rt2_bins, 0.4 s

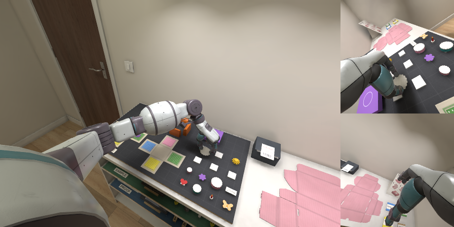R 632 -442 535, 0 0 -100, 100 0 0, 119, tips 21 -14 152, 30 130 154, 6 130 155. L 697 258 60, 1 0 -100, -17 99 0, 20, tips 21 -30 153, 23 -84 155, 9 -55 80. Base. Head 39 37. Camera 141 55 724, 62 51 -60, 63 -77 0

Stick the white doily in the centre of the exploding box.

0 128 128 128 128 128 128 0 128 128 128 128 128 128 128 128 128 84 190 130 128 128 128 244 128 124 127 129 132 127 128 127 127 128 128 128 128 128
